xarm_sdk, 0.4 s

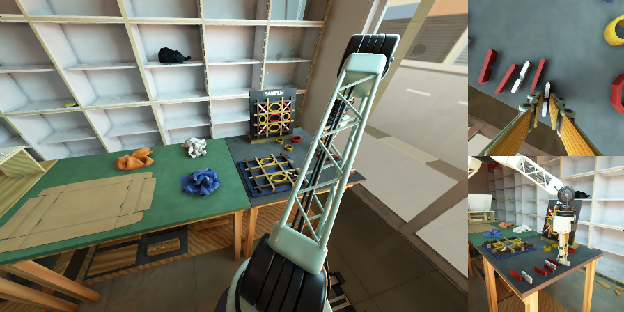R 168 -948 35, 0 1 -100, 97 -24 0, 18. Base. Camera 37 145 651, 52 -59 -61, -75 -66 0
arm.set_servo_cartesian([168.0, -948.1, 34.9, -179.9, -0.3, 76.0])
arm.set_gripper_position(87)
base.move(0.0, 0.0, 0.0)

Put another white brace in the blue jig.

arm.set_servo_cartesian([168.0, -947.9, 33.3, -180.0, -0.1, 76.0])
arm.set_gripper_position(1)
base.move(0.2, -0.1, 0.0)
